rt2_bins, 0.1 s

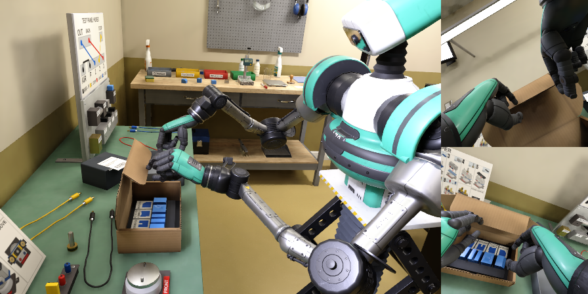R 513 -192 171, 13 30 -94, 98 -20 7, 13, tips 15 27 125, 15 67 126, 6 43 74, -10 40 66, -21 39 59. L 555 -89 179, 85 -25 -46, -47 4 -88, 9, tips 15 -28 125, 16 -61 124, 6 -43 74, -10 -40 66, -21 -39 59. Base. Camera 512 679 570, -15 -91 -38, -99 14 6

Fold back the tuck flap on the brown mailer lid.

0 128 128 128 128 128 128 220 128 128 128 128 128 128 128 128 128 128 128 128 128 128 128 128 128 134 127 123 127 235 128 128 128 128 127 128 128 128 128 128 128 128 128 128 128 128 128 128
